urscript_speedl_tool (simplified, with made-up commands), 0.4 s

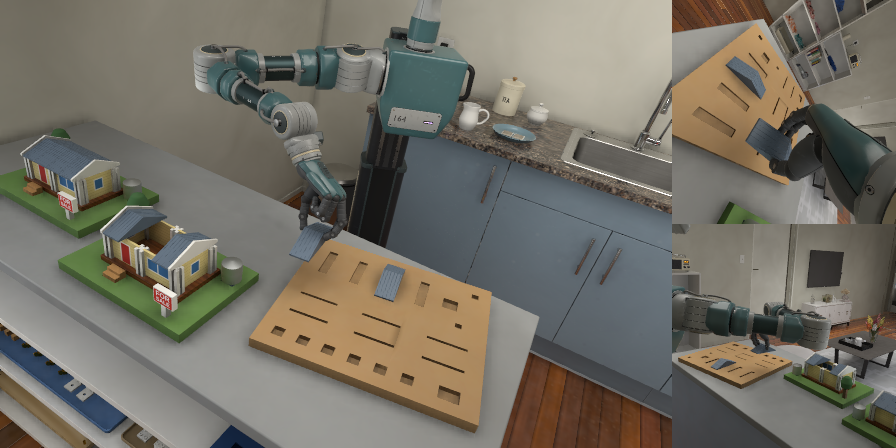R 43 530 825, -14 94 -31, 91 0 -41, 40, tips 15 18 125, 23 73 125, 6 73 126, -10 40 60, -21 40 54. Base. Camera 1538, 8 53 85, 99 -15 0

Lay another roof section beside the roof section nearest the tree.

speedl(in_tool([-0.107, -0.222, -0.003, 0.02, 0.05, 0.07]), a=5)
rq_move(188)
set_thumb([0.000, 0.000, 0.000])
set_index([0.000, 0.000, 0.000])
set_middle([0.000, 0.000, 0.000])
set_ring([0.000, 0.000, 0.000])
set_little([0.000, 0.000, 0.000])
set_base([0.000, 0.000, 0.000])
